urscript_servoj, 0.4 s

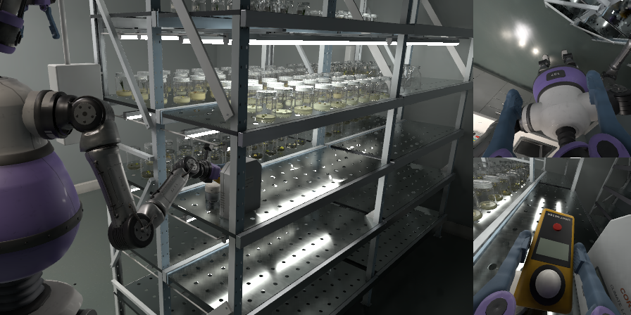R joints -16 17 32 116 -14 -42 -139, 406 -624 456, 68 -69 -26, -72 -68 -8, 63. L joints 155 3 -101 68 154 -108 69, 308 -18 931, 0 0 -100, 0 -100 0, 100. Torso joints 312. Camera -983 -637 934, 96 -1 -29, 0 -100 2
servoj([-0.2844, 0.2890, 0.5640, 2.0327, -0.2372, -0.7310, -2.4208]) # right
rq_move(94) # right
servoj([2.7071, 0.0565, -1.7647, 1.1928, 2.6803, -1.8805, 1.2061]) # left
rq_move(0) # left
set_torso([0.312])

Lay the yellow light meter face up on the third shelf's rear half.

servoj([0.0810, 0.4062, 0.5176, 1.6557, -0.3411, -0.8375, -2.3903]) # right
rq_move(118) # right
servoj([2.7069, 0.0573, -1.7646, 1.1931, 2.6809, -1.8815, 1.2060]) # left
